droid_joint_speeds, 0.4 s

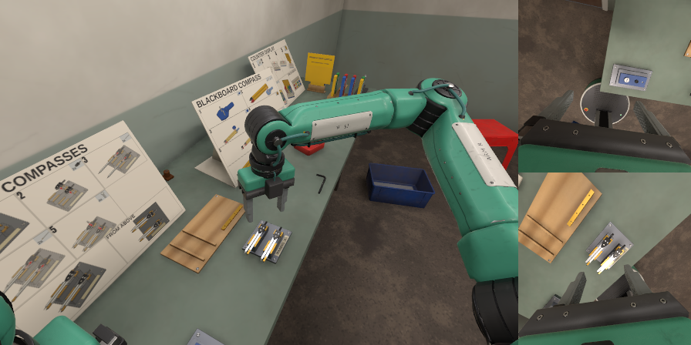R joints 128 62 -117 113 -72 89 85, 508 -336 137, 0 1 -100, -61 -79 0, 70. L joints 119 32 -92 105 118 -97 75, 492 92 238, 0 0 -100, 0 -100 0, 110. Torso joints 464. Base. Camera 325 53 579, 36 -70 -61, -89 -46 0

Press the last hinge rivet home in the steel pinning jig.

done
